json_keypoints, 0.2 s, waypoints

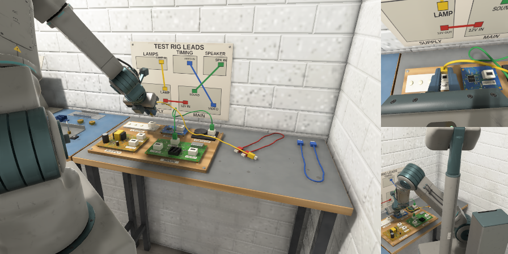R 502 361 884, 61 38 -70, 53 -85 0, 14. Base. Camera 50 -413 1204, 59 70 -40, 76 -65 -1
{"arm": {"points": [428.9, 314.9, 968.1, 492.5, 375.1, 884.5, 510.6, 346.4, 884.4]}, "base": [0.0, 0.0, 0.000]}

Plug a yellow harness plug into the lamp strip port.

{"arm": {"points": [429.1, 314.6, 963.7, 496.7, 369.0, 880.2, 507.3, 352.1, 880.1]}, "base": [-0.2, 0.0, 0.000]}
